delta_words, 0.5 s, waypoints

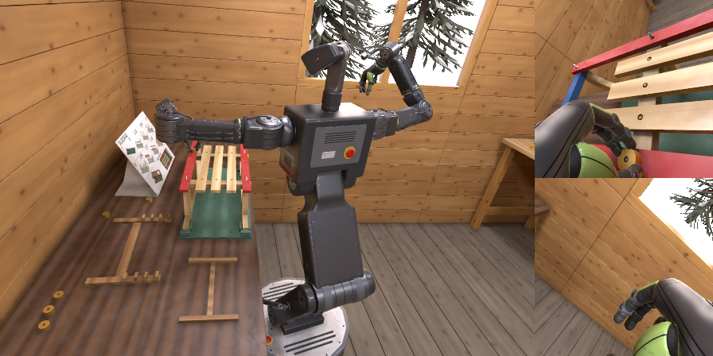R 494 352 1556, 0 100 0, -19 0 98, 34, tips 15 22 125, 24 71 126, 6 72 126, -10 40 66, -22 39 60. L -291 613 1342, -1 100 1, -76 0 -65, 16, tips 20 -33 124, 25 -63 125, 5 -65 125, -10 -43 56, -22 -42 51. Base. Camera 831, 4 48 87, 100 -7 0

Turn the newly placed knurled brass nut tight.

R right 0 open 1t500500500i500500500m500500500r500500500l500500499 L away 1 cw 10 close 14t488482493i498510497m501509497r500501500l501500500 B500500500
